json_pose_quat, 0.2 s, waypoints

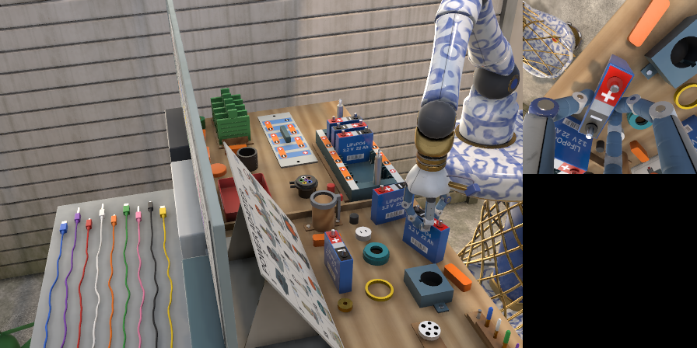R 394 336 83, 0 0 -100, 96 28 0, 18, tips 0 -30 147, 11 8 142, 0 8 145. Base. Camera 873 1210 838, -12 -83 -54, -98 18 -5
{"arm": {"position": [0.394, 0.336, 0.083], "rotation": [0.001, -0.598, -0.801, 0.000], "gripper": 0.018, "thumb": [0.000, -0.030, 0.147], "index": [0.011, 0.008, 0.142], "middle": [0.000, 0.008, 0.145]}, "base": [0.000, 0.000, 0.000]}

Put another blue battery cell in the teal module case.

{"arm": {"position": [0.395, 0.336, 0.094], "rotation": [0.001, -0.598, -0.801, -0.001], "gripper": 0.003, "thumb": [0.000, 0.002, 0.131], "index": [-0.009, -0.006, 0.127], "middle": [0.023, -0.015, 0.121]}}
